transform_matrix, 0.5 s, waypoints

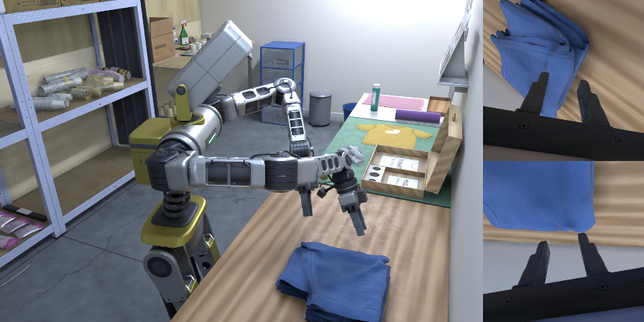R 573 -56 177, 38 -31 -87, 19 95 -25, 40. L 411 41 154, 19 -54 -82, 16 84 -51, 40. Base. Camera 445 -1101 893, -19 88 -44, 98 20 -3
right matrix: -0.906 0.188 0.379 0.573 0.068 0.949 -0.308 -0.056 -0.418 -0.253 -0.873 0.177; gripper: 0.040
left matrix: -0.970 0.156 0.189 0.411 0.031 0.843 -0.537 0.041 -0.243 -0.514 -0.822 0.154; gripper: 0.040
base: 0.000 0.000 0.000

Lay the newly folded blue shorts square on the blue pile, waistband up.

right matrix: -0.931 0.238 0.276 0.464 0.205 0.968 -0.142 -0.114 -0.301 -0.075 -0.951 0.258
left matrix: -0.957 0.233 0.174 0.359 0.189 0.952 -0.240 0.077 -0.222 -0.196 -0.955 0.218
